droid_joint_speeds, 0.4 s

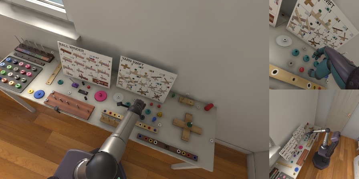R joints 66 20 52 111 -17 21 -3, 518 -126 126, 0 -1 -100, 100 -6 0, 46, tips 15 16 124, 24 78 125, 6 78 125, -10 40 66, -22 39 60. Torso joints 516. Base. Camera 117 -161 1058, 50 9 -86, 33 -94 10

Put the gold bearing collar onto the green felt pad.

[-0.51, -0.28, -0.03, 0.23, -0.05, -0.09, 0.40, 0.51, 0.000, 0.000, 0.000, 0.000, 0.000, 0.000, 0.000, 0.000, 0.000, 0.000, 0.000, 0.000, 0.000, 0.000, 0.000, 0.000, 0.000, 0.000, 0.000]
